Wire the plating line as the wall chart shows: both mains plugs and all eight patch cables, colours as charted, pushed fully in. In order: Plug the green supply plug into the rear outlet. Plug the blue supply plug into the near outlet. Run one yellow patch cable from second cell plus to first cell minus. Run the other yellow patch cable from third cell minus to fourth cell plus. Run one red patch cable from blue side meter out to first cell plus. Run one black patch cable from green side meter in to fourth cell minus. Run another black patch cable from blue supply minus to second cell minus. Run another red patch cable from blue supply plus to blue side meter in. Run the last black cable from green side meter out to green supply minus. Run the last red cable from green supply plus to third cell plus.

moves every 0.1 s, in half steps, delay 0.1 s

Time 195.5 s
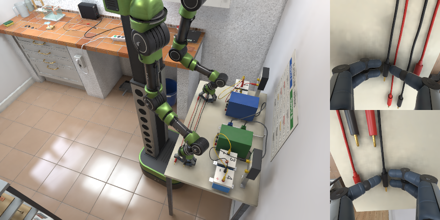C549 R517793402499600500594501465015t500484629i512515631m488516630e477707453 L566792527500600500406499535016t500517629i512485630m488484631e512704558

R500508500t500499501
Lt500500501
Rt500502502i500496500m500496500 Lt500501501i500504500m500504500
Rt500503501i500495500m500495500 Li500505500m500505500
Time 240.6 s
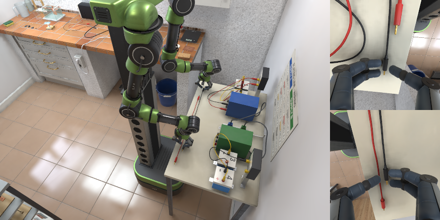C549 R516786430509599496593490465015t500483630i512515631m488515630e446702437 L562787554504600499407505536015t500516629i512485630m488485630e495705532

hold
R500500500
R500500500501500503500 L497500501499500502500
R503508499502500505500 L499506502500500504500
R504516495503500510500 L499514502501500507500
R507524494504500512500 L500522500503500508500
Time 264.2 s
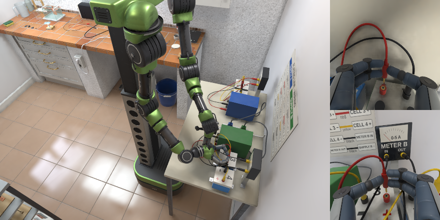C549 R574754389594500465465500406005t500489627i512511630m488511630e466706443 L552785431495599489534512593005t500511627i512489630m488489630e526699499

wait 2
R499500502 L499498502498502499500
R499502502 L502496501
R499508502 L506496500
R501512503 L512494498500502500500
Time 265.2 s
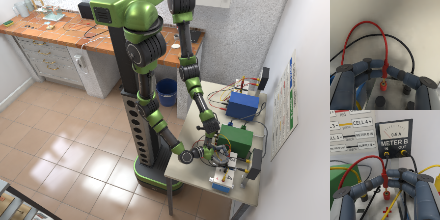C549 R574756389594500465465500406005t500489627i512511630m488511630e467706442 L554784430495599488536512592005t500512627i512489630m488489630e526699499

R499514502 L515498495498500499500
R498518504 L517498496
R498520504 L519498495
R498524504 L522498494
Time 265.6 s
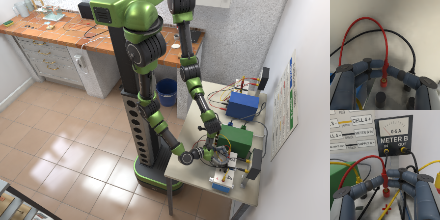C549 R574759389594499465465500406005t500489627i512511630m488511630e468707440 L556784430495599488536513592005t500512627i512489629m488489630e527698497

R499524502 L523498492
R499524502 L523498492
R498524504 L523498490
R500524504 L523498490i500513492m500514491
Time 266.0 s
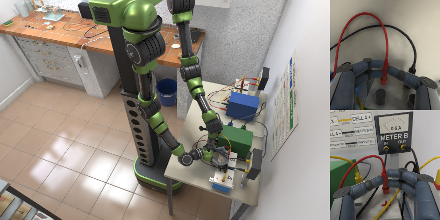C549 R574761389594499465465500406005t500489627i512511630m488511631e469707439 L558784429495599488537513592005t500512627i512490629m488489630e528697496

Lt500486491i500512494m500512493
R499518502
hold
hold
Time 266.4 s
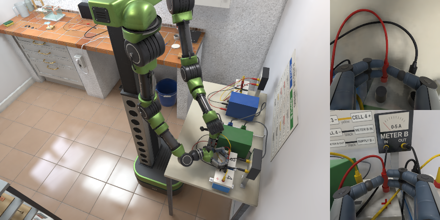C549 R574762389594499465465500406005t500489627i512511631m488511631e470707438 L559784429496599488536513592005t500511627i512489630m488489630e529696495

hold
L515498495
hold
L516498493
L518498494t500486491i500514492m500514492
hold
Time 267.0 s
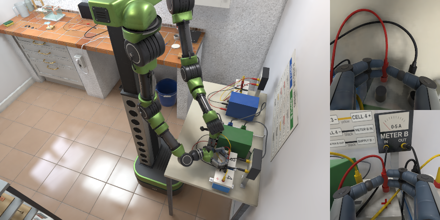C549 R574762389594499465465500406005t500489627i512511631m488511631e470707438 L559784429496599488537513592005t500510627i512489630m488489630e529696495

hold
R499512502 L510500496
R499508502 L507500499
R499504502 L503500499
R499500502 L500500500t500488492
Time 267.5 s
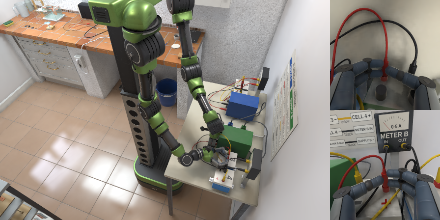C549 R574762389594499465465500406005t500489627i512511631m488511631e470707439 L560784429496599488537513592003t500509626i512489630m488489630e529696495

Rt500510494i500491494m500491494 L499500502t500493496i500509495m500509495
Rt500501500i500499498m500499498 Lt500501500i500501498m500501498
Rt500494503i500505500m500505500 Lt500508503i500495500m500495500
Rt500493503i500505500m500505500 Lt500508504i500494500m500494500
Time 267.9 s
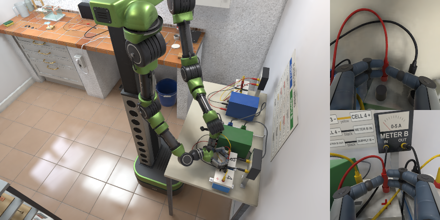C549 R574761389594500465465500406006t500489627i512512631m488512631e469707439 L560784428496599488536513592004t500510626i512489630m488489630e529697496

Rt500493502i500505500m500505500 Lt500508504m500494501
Rt500495501i500503500m500504500
R498498504i500501500m500504500 L497500501t500501500i500499500m500499500
R496498505 L497498501
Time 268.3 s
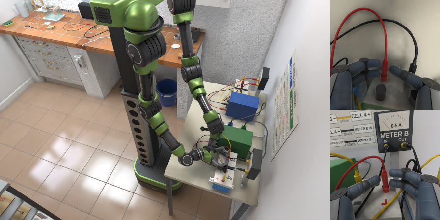C549 R574762389594500465465500406017t500482630i512517630m488516630e469707439 L560784428496599488536513592018t500518630i512483630m488483631e529697496

R491498507m500503501 L498492504
R482498508t500501499i500499499m500500501 L498484504
R463494515t500504498i500497499m500497499 L500474506
R445486523t500507496i500496498m500495498 L500468506
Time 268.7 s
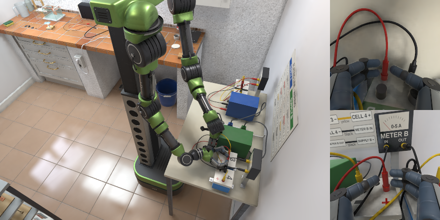C549 R573762389594500465465500406019t500481630i512517630m488518630e468707440 L560783429496599488536513592018t500518629i512483630m488483631e529697496

R429474531t500506497 L500472506499500502500
R425458536499496497500i500498499 L496478509498498504500t500504500i500496500m500496500
R440448536497486492500t500497501i500503501m500503501 L490480513492496508500t500511500i500489500m500489500
R460440535495476487500t500489503i500509502m500510502 L483476519487492512500
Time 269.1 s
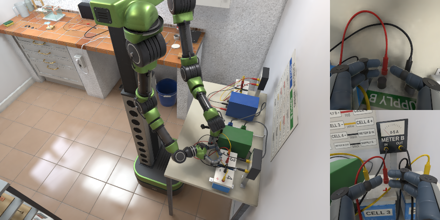C549 R564758393594500466466500406009t500487626i512514629m488513629e463705449 L560779429495599488536513592019t500519629i512483630m488482630e528698498

R480436533492468484500t500485503i500514502m500514502 L477468525482490518500
R492436531490462483500t500487502i500512501m500512501 L468462530476488521500
R497436529487456484500 L459454531475486520500
R495438528483454489500 L451450530474484515500
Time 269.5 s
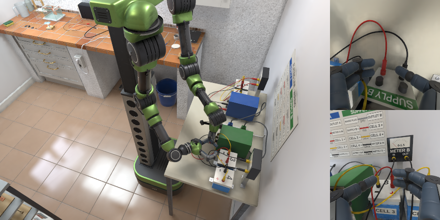C549 R559749398598492480480499402033t500474629i512525631m488525631e463704453 L556774432488597479530524592039t500529629i512473630m488472631e526702507

R495442524478458495500 L444452525475480507500
R497450518474462505500 L440458519478474500500
R502458512469470513500 L438468509482468492500
R505468504464478520500 L440476504486464488500
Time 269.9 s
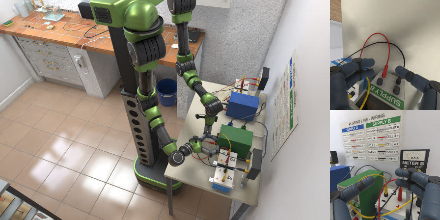C549 R558739403599488504503489401040t500471629i512528631m488528631e466705450 L548767435486592464519538591040t500529629i512472630m488472631e521706520

R509476495460486523500 L447484498489462485500
R508482490458490524500 L453488494492460484500
R505486487456492523500 L460490492493460486500
R502490486456492523500 L464490492494460489500
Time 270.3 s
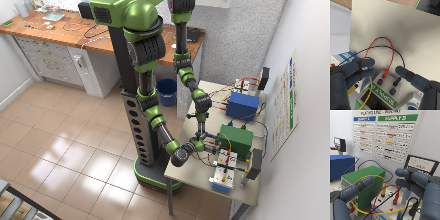C549 R560735403599501516515470406040t500471629i512528631m488528631e466705449 L540764435502590457503543590040t500529629i512472630m488472631e517707527

R495494485456488523500 L468488493492460492500
R491498485458484524500 L473484493492460494500
R488502487460482525500 L474486494491458496500
R484504487460482523500 L479488493492458494500
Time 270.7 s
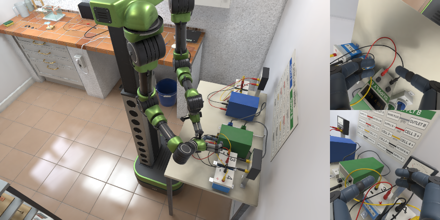C549 R559735400596520520528449418040t500471629i512528631m488528631e467706448 L535762433518588456484547587040t500529629i512472630m488472631e516707528

R479504487459482522500 L479490493490456492500
R473502487457484521500 L477492493487456488500
R465502490457486519500 L477494493488456487500
R453504494457488519500 L477494493489454485500
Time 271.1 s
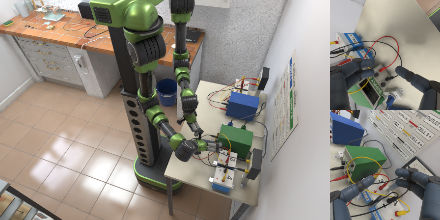C549 R556736398591536523542436435040t500471629i512528631m488528631e467706447 L532760432533584457466553578040t500529629i512472630m488472631e515707528

R440508499457490519500 L478492495488454487500
R431510504460490518500 L478492495489456489500
R437508506465492516500 L481492499490464492500
R449506507476492512500 L487494499493474495500
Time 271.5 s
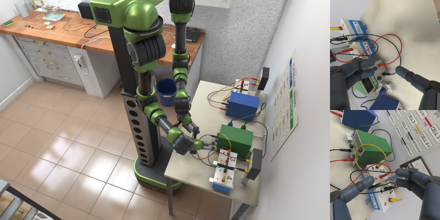C549 R547738397585549518552428453040t500471629i512528631m488528631e464704453 L529759430549579462453560564040t500529629i512472630m488472631e514707526

R469504507485496509500 L493496501
hold
hold
hold
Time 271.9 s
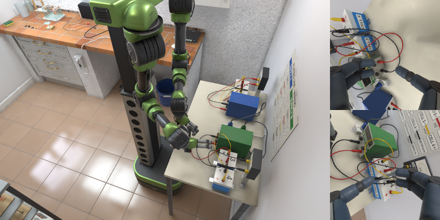C549 R542739397582555516556427460040t500471629i512528631m488528631e462703456 L528759430553577465448562559040t500529629i512472630m488472631e514707526

L499498502
hold
hold
hold
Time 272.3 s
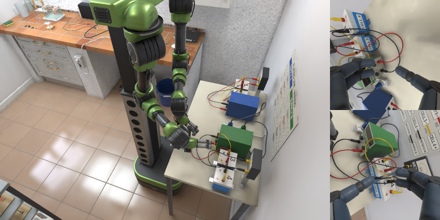C549 R542739397582555516556427460040t500471629i512528631m488528631e462703456 L528758430553577465448562559040t500529629i512472630m488472631e514707526

hold
hold
hold
hold
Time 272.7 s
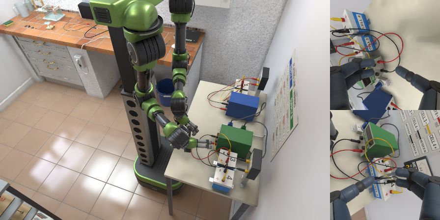C549 R542739397582555516556427460040t500471629i512528631m488528631e462703456 L528758430553577465448562559040t500529629i512472630m488472631e514707526

done
